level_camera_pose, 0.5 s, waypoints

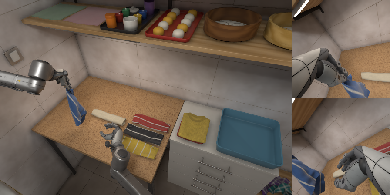R -275 805 590, -82 27 50, 52 0 86, 29, tips 15 28 134, 26 73 136, 7 73 135, -11 43 71. L -461 612 741, 4 100 5, 18 5 -98, 0, tips 17 -44 134, 28 -52 135, 7 -59 133, -11 -47 60. Base. Camera 1806, -4 69 72, 100 5 0
R431701398418527550552500586029t500500500i500500500m500500500r500500500 L385653435504600505518505402000t500500500i500500500m500500500r500500500 B500500500

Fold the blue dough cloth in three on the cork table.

R431701398418527550552500586031t500499500m500501500 L386653435505600505506505400000t502483494i495509496m500502499
